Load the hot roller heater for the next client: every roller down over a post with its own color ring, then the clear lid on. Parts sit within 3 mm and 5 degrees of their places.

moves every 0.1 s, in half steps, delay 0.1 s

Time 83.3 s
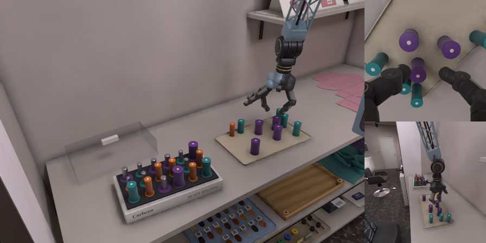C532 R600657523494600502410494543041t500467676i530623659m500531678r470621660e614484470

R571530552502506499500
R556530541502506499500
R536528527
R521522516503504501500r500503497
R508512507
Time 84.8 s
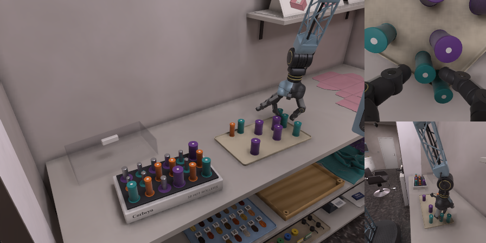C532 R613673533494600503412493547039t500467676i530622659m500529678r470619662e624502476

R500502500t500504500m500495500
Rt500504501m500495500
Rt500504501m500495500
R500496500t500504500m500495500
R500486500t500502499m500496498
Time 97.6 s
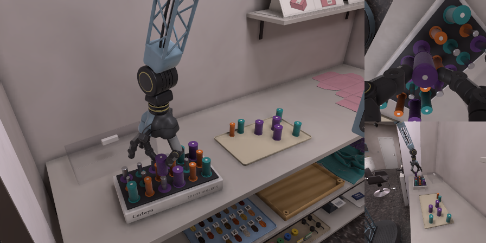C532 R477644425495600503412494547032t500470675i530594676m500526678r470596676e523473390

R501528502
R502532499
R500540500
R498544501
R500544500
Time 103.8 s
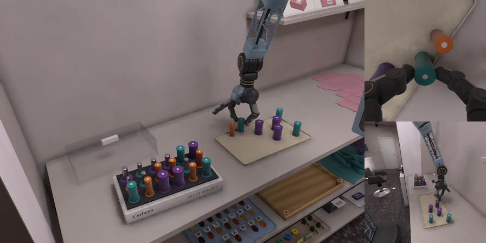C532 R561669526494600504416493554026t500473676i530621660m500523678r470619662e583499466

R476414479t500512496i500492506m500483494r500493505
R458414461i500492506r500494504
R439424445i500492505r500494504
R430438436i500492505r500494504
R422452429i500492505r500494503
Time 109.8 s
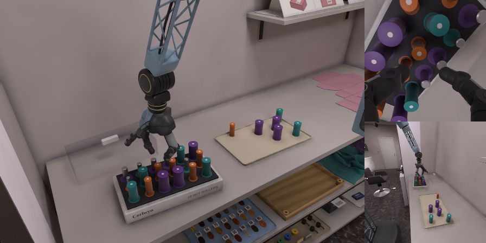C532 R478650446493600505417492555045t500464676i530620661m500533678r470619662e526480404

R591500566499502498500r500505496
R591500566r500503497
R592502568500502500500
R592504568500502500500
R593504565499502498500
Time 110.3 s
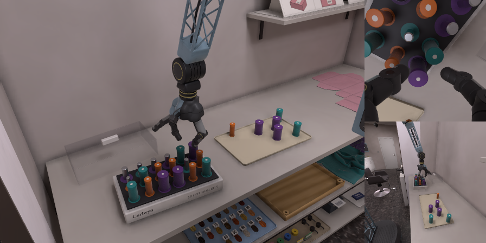C532 R503651464494600504418492557046t500464676i530624657m500534678r470624657e539477424

R591504566499502498500
R591506566500502500500
R591508566500502500500
R592508568
R591508566500502500500
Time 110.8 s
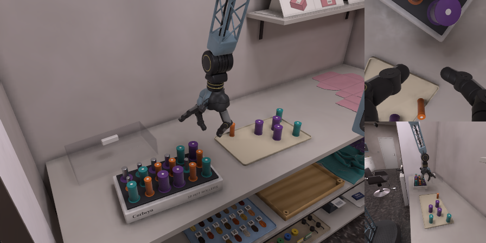C532 R527653482494600504419493558046t500464676i530624657m500534678r470625657e556477441

R591510566500504500500
R591512566
R591512566e561516546
R591514566500502500500e562518543
R590516564e567520545
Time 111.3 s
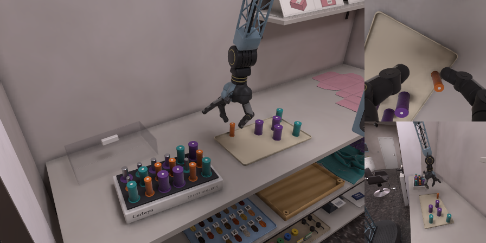C532 R551656500494600504420493559046t500464676i530624657m500534678r470625657e574480455

R590516564500502500500e569522544
R591520566e567526540
R588524564502502499500e566532538
R575524556502502499500e559532533
R563526545e547532526
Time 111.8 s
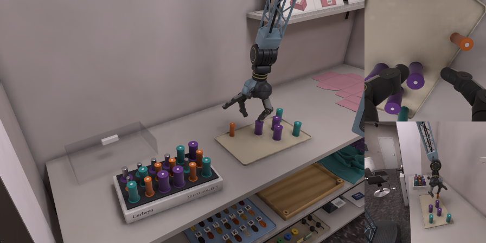C532 R574662517495600504421493561046t500464676i530624657m500534678r470625657e592488466

R542524530500502500500e531528518
R524520517e517522512
R511510508e507510505
Re501504502
hold
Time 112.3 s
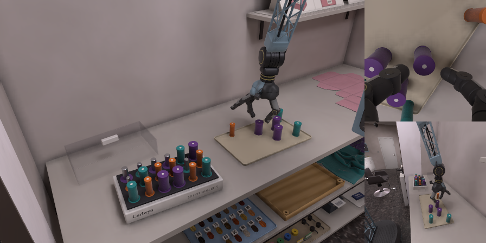C532 R581666522495600504421493561046t500464676i530624657m500534678r470625657e597493469

hold
R500516500
R499532498
R499536498
R498528501t500501500m500498500
R499518498t500505500m500495500
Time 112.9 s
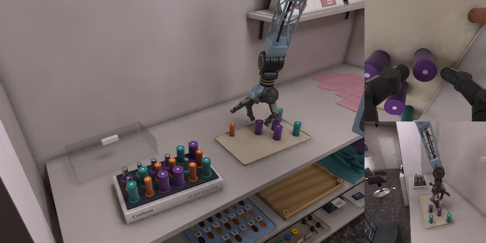C532 R581672522495600504421494561046t500464676i530624657m500534678r470625657e596498470

R500508500m500495500
Rt500505500m500495500
R500500500t500505500m500495500
Rt500505500m500495500
R500496500t500501500m500497499
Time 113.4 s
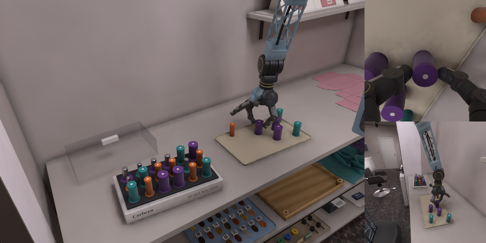C532 R581674522495600504421493561035t500470676i530624657m500528679r470625657e596499471

R500486500t500505498i500497503m500491497r500496504
R499472498t500509497i500493506m500484494r500493506
R496448497t500511496m500482494r500493506
R489432492t500512497i500492506r500492506
R465426479i500492506r500492506
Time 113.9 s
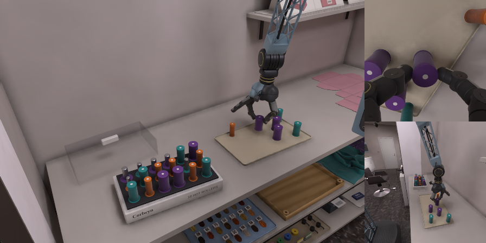C532 R580664521495600504421493561032t500471675i530617663m500526677r470618663e596490468

R439432463t500511497i500492506r500492506
R419446453i500492505r500492505
R411458448i500492505r500492505
R409468447i500492505r500492505
R408472445i500492505r500492505
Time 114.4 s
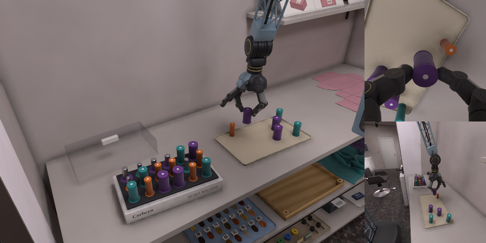C532 R559650509495600504421493561032t500471675i530605671m500526678r470606671e581477457

R407476444
R405480445
R405482445
R405484445
R406484446
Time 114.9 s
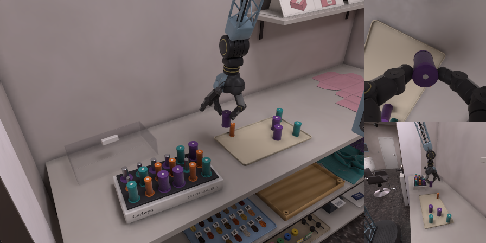C532 R534644494495600504421493561032t500471675i530599675m500526678r470600675e563472444

R405486445
R405488445
R406490442e433502437
R407492444
R404492443
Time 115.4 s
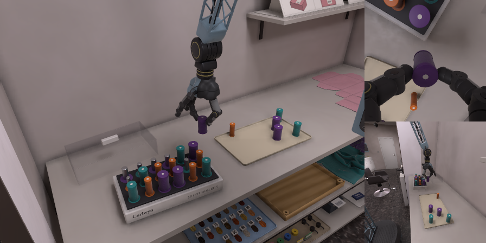C532 R509641479495600504421493561032t500471675i530599675m500526678r470600675e546472428

R405492445
R405492445
R405494445
R405496445
R407498444
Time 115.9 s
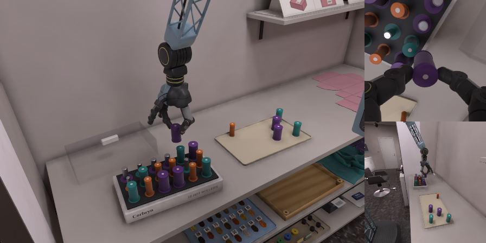C532 R483640464495600504421494561032t500471675i530599675m500526678r470600675e532476412

R407498444
R405498445
R405500445
R405502445e460540442
R408504445
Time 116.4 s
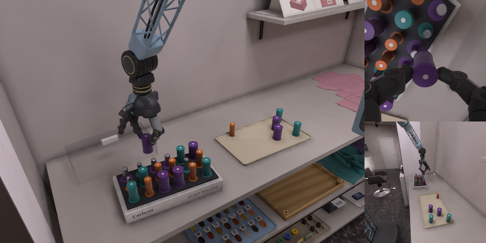C532 R458640449495600504421494561032t500471675i530599675m500526678r470600675e521484397

R420506453
R436508462
R459508476
R474506484
R487504493
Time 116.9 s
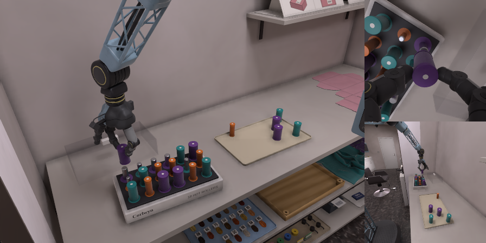C532 R442642439495600505421494561032t500471675i530599675m500526678r470600675e516493389

hold
hold
hold
hold
hold
R501512502
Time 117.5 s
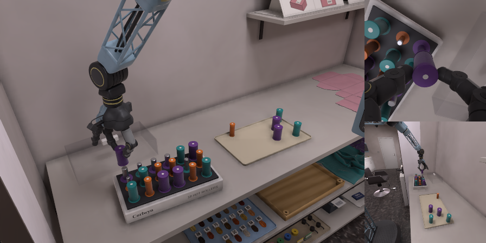C532 R442642439495600505421493561032t500471675i530599675m500526678r470600675e516493389

R504524503
R503530501
R500528500
R500534500
R500540500
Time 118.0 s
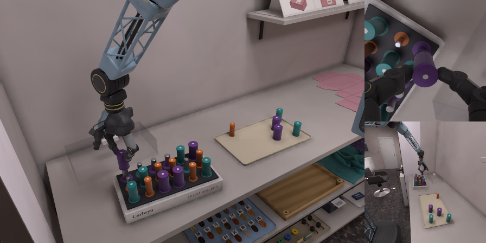C532 R442649439495600505421493561032t500471675i530599675m500526678r470600675e515500391

R500544500
R500544500
R500532500
R500524500
R500510500
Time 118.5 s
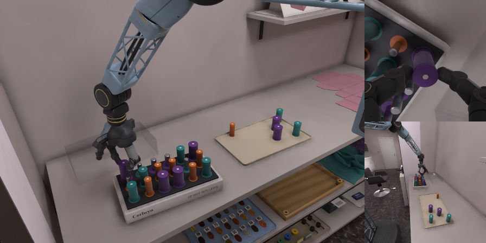C532 R442660439495600504421493561032t500471675i530599675m500526678r470600675e514508392

hold
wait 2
R501502502t500506499m500491498
Rt500499500m500499500
Rm500501500
hold
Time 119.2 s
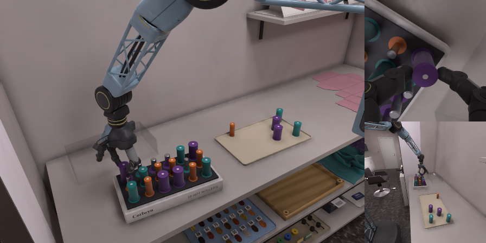C532 R442661439495600505421493561035t500469676i530599675m500527678r470600675e514508392

R500500500t500499500m500501500
R500494500m500501500
R500480500t500495500i500502499m500506500r500502499
R505464502t500494500i500513492r500513492
R524454513i500515491r500518488
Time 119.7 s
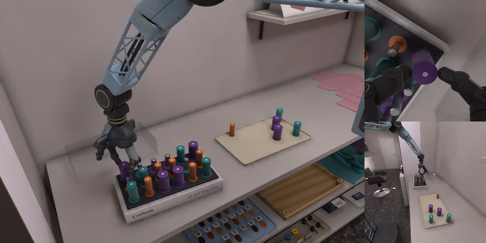C532 R442657440495600505421493561043t500466676i530602673m500532678r470603673e514505392

R548454530t500501500i500514491m500499500r500518488
R572466547i500511492r500512491
R589478556i500507494r500508493e531446545
R597488559i500506495r500505495e534454550
R597490559i500505496e537460555
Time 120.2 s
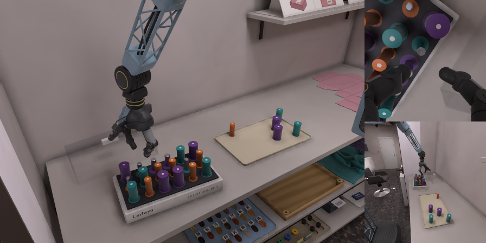C532 R461649452494600505421493561041t500466676i530618663m500531678r470622659e521489401

R596494562e540466558
R597498564i500505495e543470559
R597500561i500503497e544476561
R597500559r500501500e547478562
R597500561e549482563
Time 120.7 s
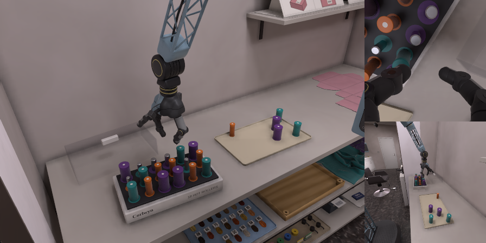C532 R487648468495600505421493561041t500466676i530624657m500531678r470625657e533481418

R597502561e554484563
R597504559e555488562
R596502562e556490559
R597504561e559494560
R597506559e561496559
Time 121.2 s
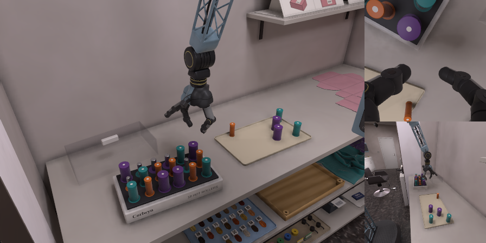C532 R513649484495600504421493561041t500466676i530624657m500531678r470625657e548478435

R597508559e563500558
R596506562e564502555
R597508561
R597508559
R597508559
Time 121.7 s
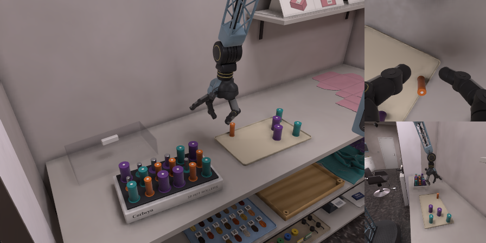C532 R539651501495600504421493561041t500466676i530624657m500531678r470625657e566479450

R596508562
R596510562
R597510559
R597512559
R597512559
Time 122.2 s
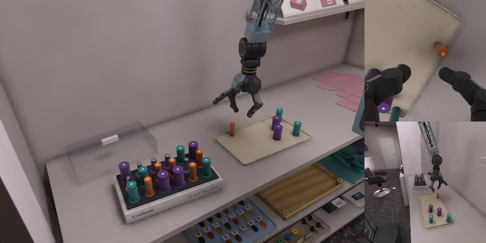C532 R564654517495600504421494561041t500466676i530624657m500531678r470625657e586482462

R597514559
R596514562
R595516560e563530527
R595518560
R594520558
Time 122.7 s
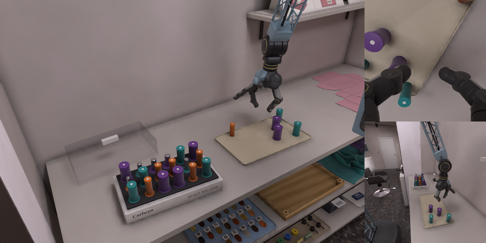C532 R590658533495600503421494561041t500466676i530624657m500531678r470625657e604490470

R593522556
R583522550
R567524540
R545522527
R526518516
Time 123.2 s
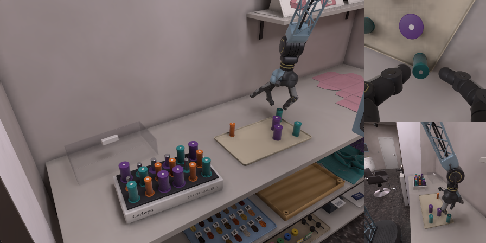C532 R609664546494600503421494561041t500466676i530624657m500531678r470625657e619501475

R511510508
hold
hold
R500498500
R500502500
R500516500
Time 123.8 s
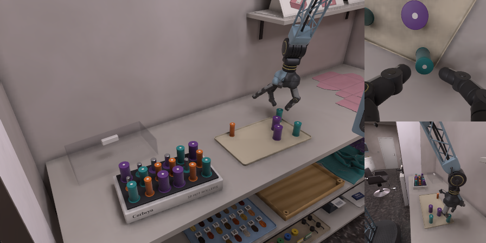C532 R611666547495600504421493561041t500466676i530624657m500531678r470625657e620503476

R498532501
R498536501
R500530500t500502500m500499500
R500516500t500505500m500496500
R501508497
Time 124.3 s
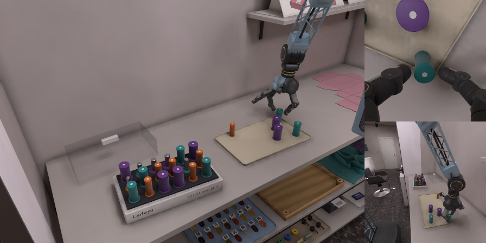C532 R611673547495600504421494561039t500468676i530624657m500530678r470625657e620510477

Rt500505500m500496500
R500502500t500505500m500496500
R500500500t500505500m500496500
R500496500t500505500m500496500
R500484500t500502499m500497499
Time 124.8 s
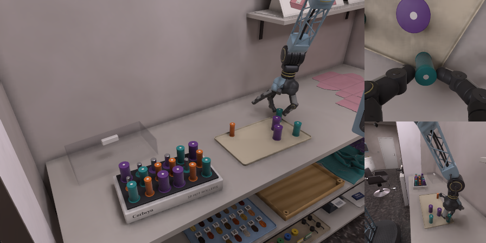C532 R611674547495600504421493561029t500474676i530624657m500526678r470625657e620510477

R500470500t500505498i500496504m500490497r500497502
R498448496t500509496i500493506m500484494r500493506
R491432491t500511496m500483494r500493506
R469426473500498500500i500492506m500483494r500492506
R445430453i500492506r500492506
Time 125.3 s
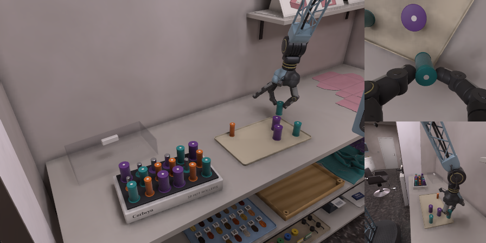C532 R608660544494600504421493561026t500475675i530617663m500524677r470617663e618496474

R428442440499496498500i500492506m500483494r500492506
R422456434i500492505r500492505
R419468431497496499500i500492505r500492505
R418472429498496501500i500492505r500492505e436454470
R416476430498496501500i500492505r500492505e435458468
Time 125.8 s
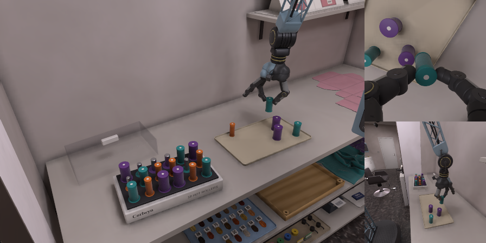C532 R588648527495600504419493558026t500475675i530605671m500524677r470605671e604478466

R415478428e436462467
R415482428499496498500e438468466
R418484429e439470463
R417486428498496501500e438474462
R414488427498496501500e436478461
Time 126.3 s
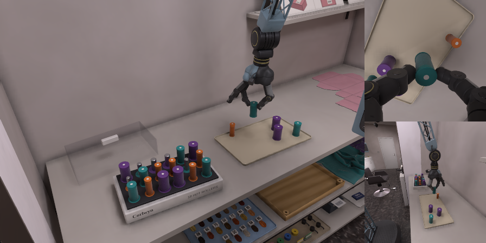C532 R565643507495600504417493556026t500475675i530599675m500524677r470599675e587469456

R415488428500496500500
R415488428500496500500
R417492428
R415492428498496501500
R415494428
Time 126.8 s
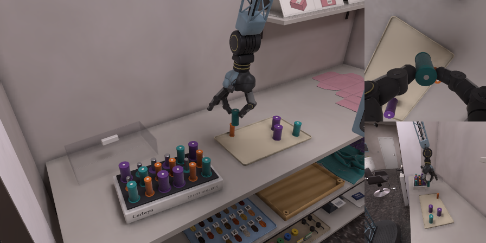C532 R543640488494600504416493553026t500475675i530599675m500524677r470599675e570465444

R415494428500496500500
R416496426500496500500
R414498427500496500500
R414500427
R415500428498496501500
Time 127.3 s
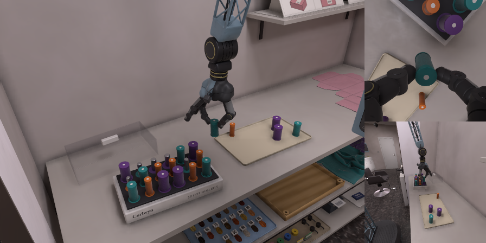C532 R520640468494600504414493551026t500475675i530599675m500524677r470599675e553464429

R417502428
R420504428500496500500e436510431
R428506437500496500500e444512436
R439508450500496500500e459512453
R462508468e475512472
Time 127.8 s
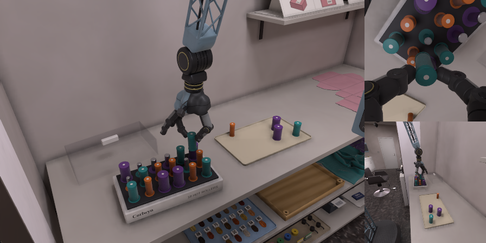C532 R500641451495600503412494547026t500475675i530599675m500524677r470599675e538466414

R479508481e486508485
R491504491e494506496
R496500496e501500502
hold
R501500502
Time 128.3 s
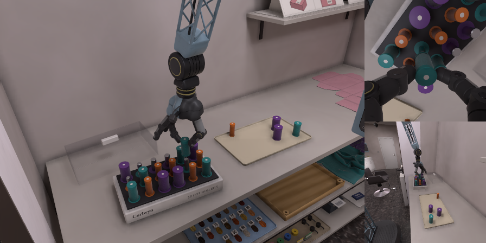C532 R497642448495600503412494547026t500475675i530599675m500524677r470599675e536468412

R501502502
R503514501502500504500
R503524501503500505500
R503528501
R500526500
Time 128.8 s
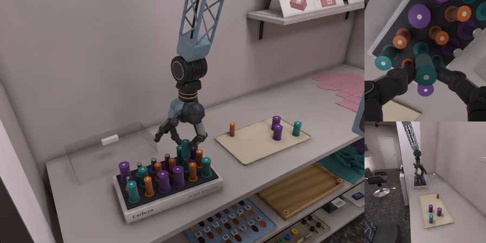C532 R497646448492600504412491547026t500475675i530599675m500524677r470599675e536470414

R500534500501500502500
R502542499
R503544501
R500542500
R498534501
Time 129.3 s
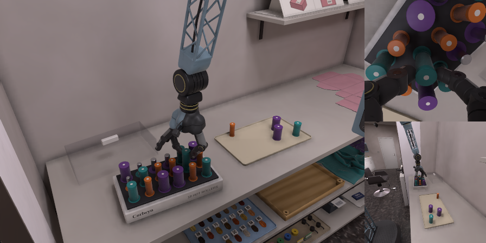C532 R497657448492600504412491547026t500475675i530599675m500524677r470599675e534479418

R500524500
R501512502
hold
hold
Rt500508498m500487496
R501502502t500503499m500496499
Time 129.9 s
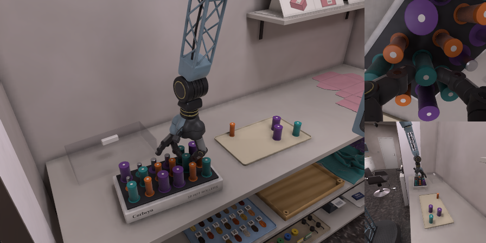C532 R497660448491600504412490547027t500474675i530599675m500524677r470599675e534482419

Rt500499500m500501500
hold
R501500502t500499500
R500494500t500499500m500501500
R500480500t500497500m500503500
R505468502t500494500i500508495m500506500r500508495
R523460515t500494500i500514491m500505500r500514491
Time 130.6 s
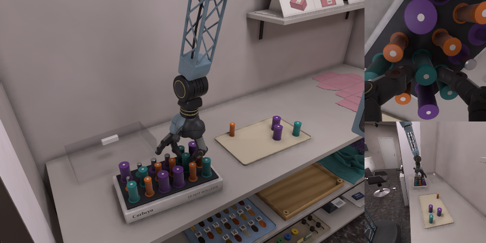C532 R497658448491600505412490547032t500471675i530600675m500527678r470599675e535479418

R543460532t500498500i500519487m500501500r500519487
R565472550t500496500i500515490m500503500r500515489
R580484561499500498500t500496500i500512491m500503500r500512491
R587492566i500507494r500507494
R587496566i500504496r500505496
